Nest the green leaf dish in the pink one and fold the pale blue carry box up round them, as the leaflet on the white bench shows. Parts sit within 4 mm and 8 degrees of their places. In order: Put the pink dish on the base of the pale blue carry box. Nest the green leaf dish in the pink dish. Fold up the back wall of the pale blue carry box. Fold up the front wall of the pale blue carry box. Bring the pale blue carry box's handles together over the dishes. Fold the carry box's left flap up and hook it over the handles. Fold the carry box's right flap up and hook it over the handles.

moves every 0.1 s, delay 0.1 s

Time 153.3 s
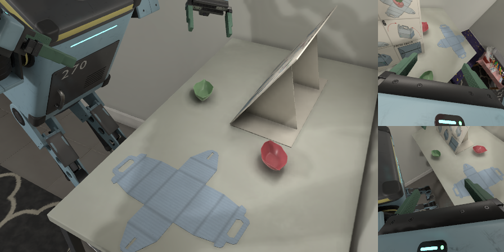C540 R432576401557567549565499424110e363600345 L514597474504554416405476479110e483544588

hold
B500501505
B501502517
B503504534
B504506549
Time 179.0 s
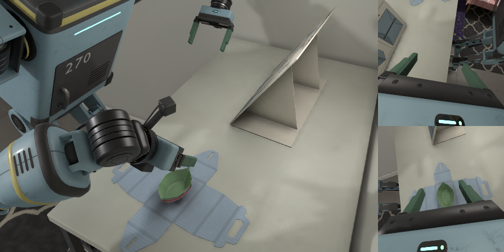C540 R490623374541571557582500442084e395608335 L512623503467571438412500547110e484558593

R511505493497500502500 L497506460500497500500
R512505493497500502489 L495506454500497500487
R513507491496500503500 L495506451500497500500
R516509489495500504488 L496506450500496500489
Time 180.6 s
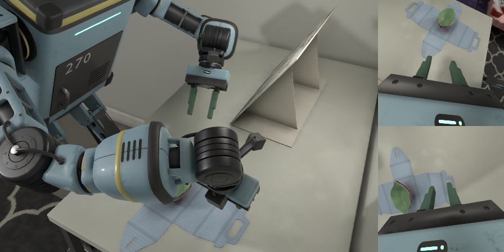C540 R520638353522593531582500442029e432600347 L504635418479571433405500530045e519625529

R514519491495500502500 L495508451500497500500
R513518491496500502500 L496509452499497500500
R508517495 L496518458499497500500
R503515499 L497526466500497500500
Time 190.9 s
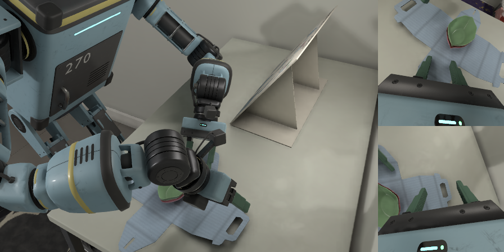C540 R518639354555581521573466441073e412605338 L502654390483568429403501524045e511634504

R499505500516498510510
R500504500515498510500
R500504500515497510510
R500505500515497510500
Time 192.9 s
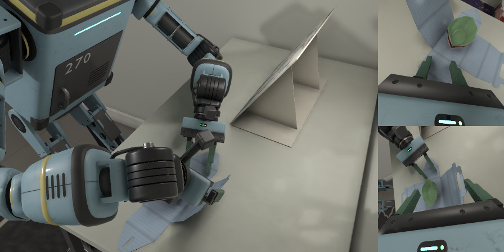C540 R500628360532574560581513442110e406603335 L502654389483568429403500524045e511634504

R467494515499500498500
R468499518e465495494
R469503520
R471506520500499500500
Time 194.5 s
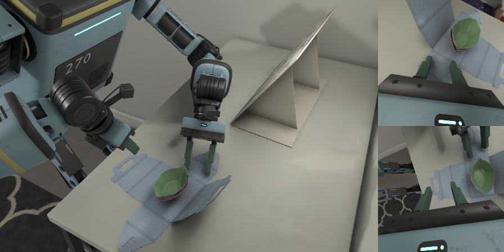C540 R459634392525589538581502442046e381601332 L502654390483568429403501524045e511634504

R487536517491500505500
R492532510494500503500e508513505
R497524503
R500515499
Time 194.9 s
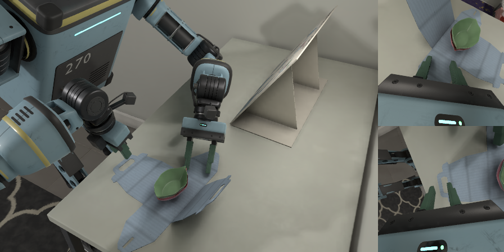C540 R453648400518595525581500442030e388607334 L502654390483568429403501524045e511634504

R501507499
hold
hold
hold
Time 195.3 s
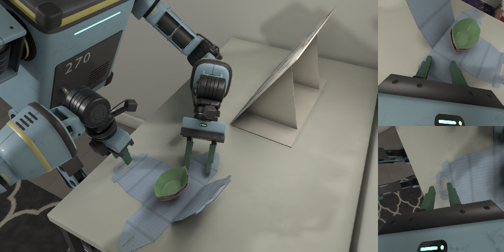C540 R453652400518595525581500442030e387609334 L502654390483568429403501524045e511634504

hold
hold
hold
R501500499
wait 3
R501504504500501500489
R501508507501502500500
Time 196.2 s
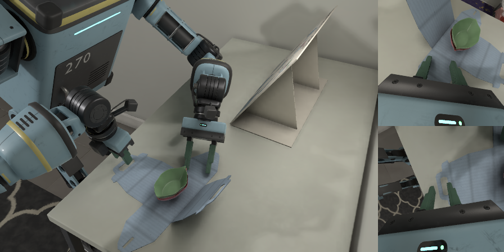C540 R454652400518595525581500442030e387609334 L502654390483568429403501524045e511634504

R501509506
R501508502
R500507500
R500505499
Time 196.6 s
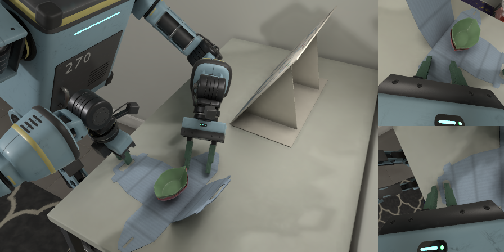C540 R454656402518595525580500441019e388611335 L502654390483568429403501524045e511634504

R500504499
hold
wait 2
R501503499500500501490
hold
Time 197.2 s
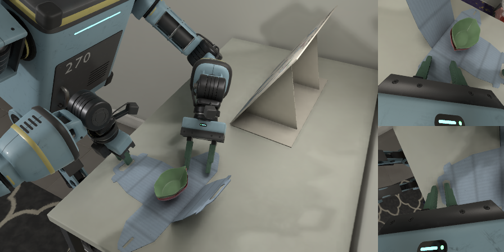C540 R454656402519595525581500441019e388611335 L502654390483568429403501524045e511634504

R500503500500500501500
hold
R499502500
R499498500502500504500
R499493500505500507500
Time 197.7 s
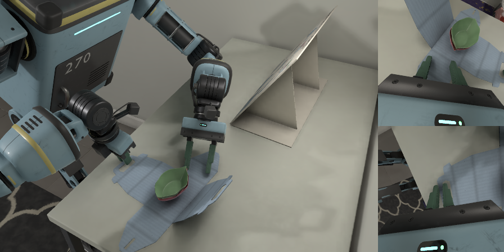C540 R454656402519595525580500441010e388611335 L502654390483568429403501524045e511634504

R500488500507500510500
R501486499509500512500
R502484498510500514500
R503484498511500514500
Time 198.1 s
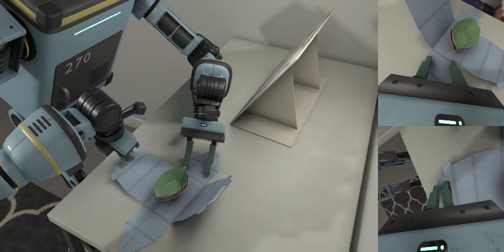C540 R454651402505594534579517441010e392610335 L502654390483568429403501524045e511634504

R504485497511500513500
R504485497510500513500
R505485496510500514500
R506486496510500513500
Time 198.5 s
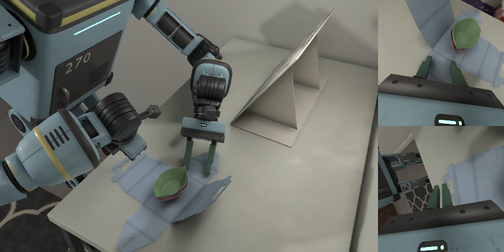C540 R456645400486586549573542446007e397609336 L502654390483568429403501524045e511634504

R505492497506500508500
hold
hold
R500500500500500500500 L500500500500500500500
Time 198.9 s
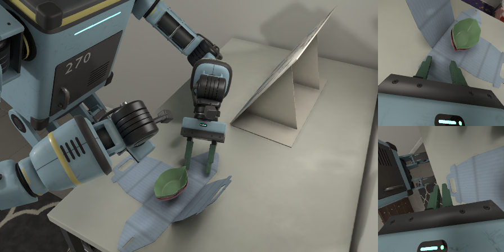C540 R457641399476579556567556450007e402609336 L502654390483568429403501524045e511634504

hold
hold
hold
hold
R499504500497500496528
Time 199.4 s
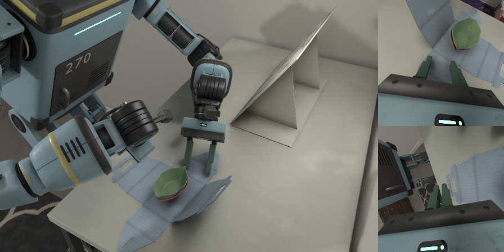C540 R457641399476579556567556450007e402609336 L502654390483568428403500524045e511634504

R498508501494500492526
R497511502491500488500
R496513503489500486503
R496513503489500486500
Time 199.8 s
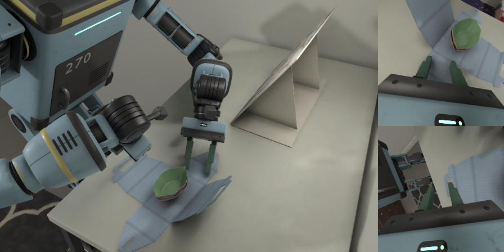C540 R457644400485585550572544447035e399609336 L502654390483568429403500524045e511634504

R497512502490500486496
R497511502490500486500
R497510502490500486500
R497509502491501488500
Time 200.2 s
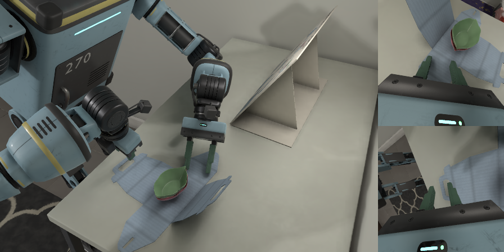C540 R455649401504594535579518442031e393609335 L502654390483568429403500524045e511634504

R498507502493500490500
R499504501496500494500
R499502500498500498500
hold
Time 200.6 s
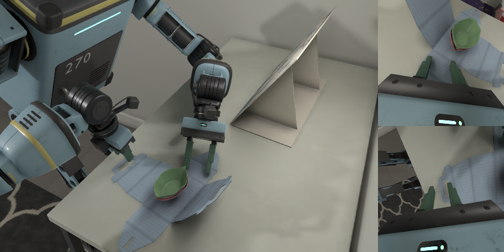C540 R454652402518595525580500441031e389610335 L502654390483568429403500524045e511634504

hold
hold
R499506499500500500488 L500505500
R498511499 L500508500
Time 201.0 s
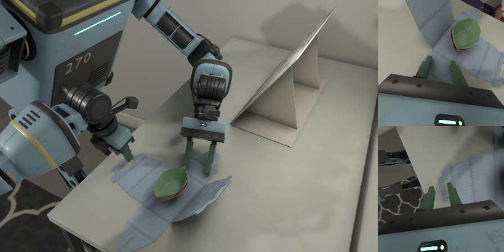C540 R454652402518595525581500441031e389610335 L502654389483568428403501524045e511634504

R498510499 L500509500
R500506499
R501504499
R501504500
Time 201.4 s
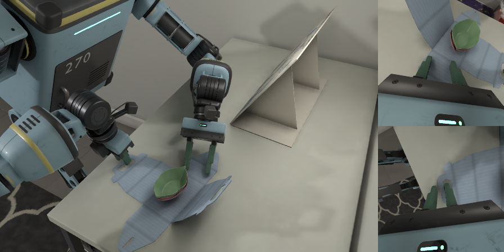C540 R453656402518595525580500441019e387612336 L502654389483567427403501524045e511634505

hold
hold
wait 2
R501503500500500501489
hold
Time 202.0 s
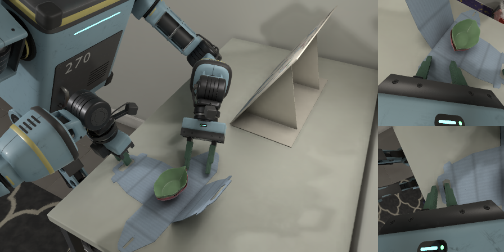C540 R453656401518595524580500441018e387612336 L502654389482566427403501524045e511634505

hold
R500503501501500500500
R500502501
R500498501503500503500
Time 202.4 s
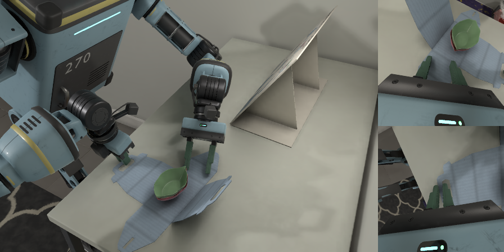C540 R454656401518595524580500441010e388612336 L502654389482566427403501524045e511634505

R500493500505500507500
R501488500508500510500
R502485499509500513500
R503484498510500514500e514493499
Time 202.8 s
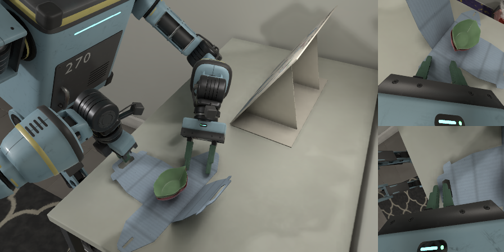C540 R454652401507594533580514441010e390611335 L502654389482566427403501524045e511634505

R504484497511500514500e514494499
R504485497511500514500e513497500
R505485496510500514500
R506484496510500513500
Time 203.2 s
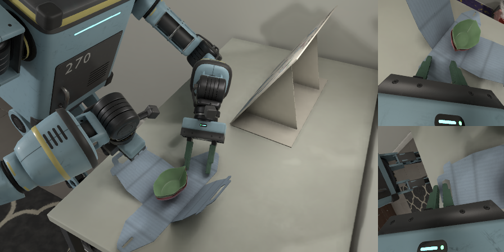C540 R455645400487587548573541446010e396609335 L502654389482566427403501524045e511635505

R507485495510500513500
R508485494510500514500
R508485494511500514500
R509486494511500513500
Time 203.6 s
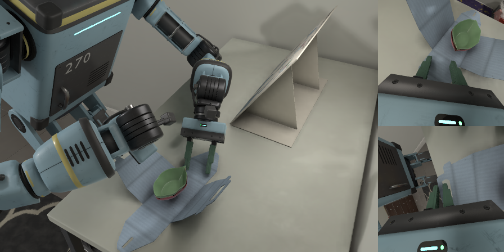C540 R458638398469574560562564454010e403609337 L502654389483566427403501524045e511635505

R509487493510500513500
R509489494508500511500
R507493496505500507522e511495502
R504499498501501498500e499493497
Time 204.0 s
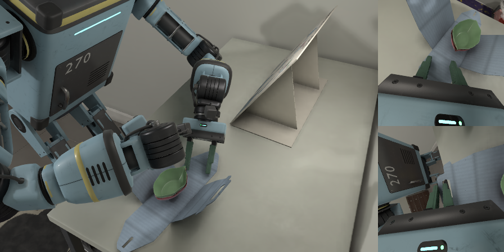C540 R462633396457558570549580464010e410610339 L502654389482566427403501524045e511635505

R501504499497502490529
R499507499496502485500
R499507499495503482510
R500507500494503481500
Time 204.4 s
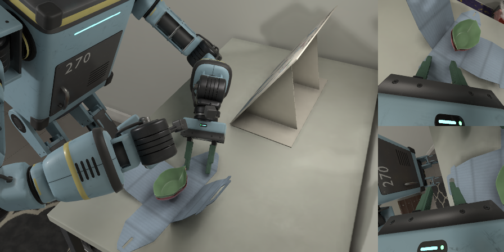C540 R462634395466564569558572461043e407608337 L502654389482566427403501524045e511635505

R500507500495503482510
R500508500495503482500
R500507500495502482511
R500506499495502482500
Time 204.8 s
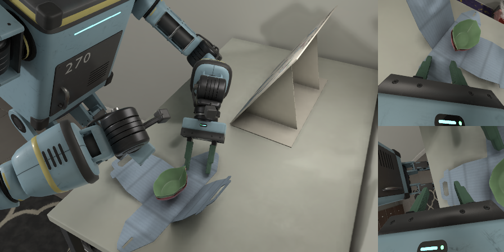C540 R462638396492577563575547452069e396607335 L502654389482566427403501524045e511635505

R500506499495503482510
R500506500495503482500
R500506499495503482510
R500505499495503482500
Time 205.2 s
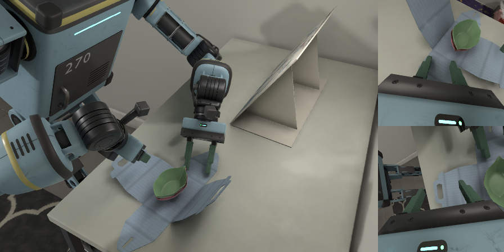C540 R461640396516581556582521447090e384606333 L502654389482566427403501524045e511635505

R501505499495503482510
R501505499495503482500e473491501
R501507499495503483506e474490501
R502511498495502485500
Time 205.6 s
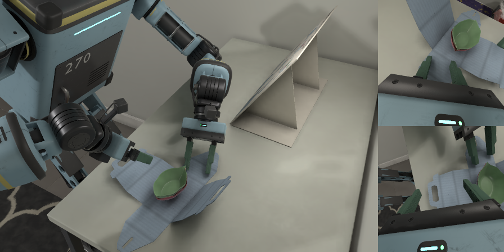C540 R461642395541577549582493443109e372603333 L502654389482566427403501524045e511635505

R503516497497501489500
R504521496499501494500
R505521496
R506506496
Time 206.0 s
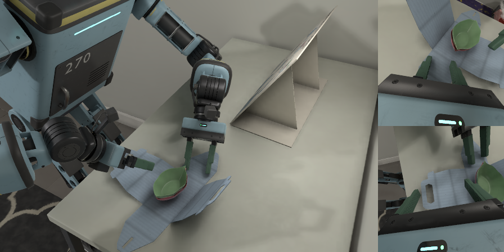C540 R462649394552573545579480442110e365603335 L502654389482566427403501524045e511635505

R506488495
R508475494499500500500
R510470491
R512467487499500498500
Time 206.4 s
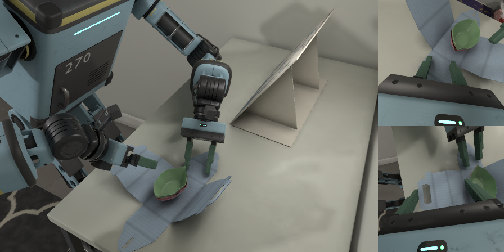C540 R465643392552573545579479442110e367603334 L502654389482566427403501524045e511635505

R513466482499500498500
R515468478498500498500
R516471476498500497500
R518475474498500497500
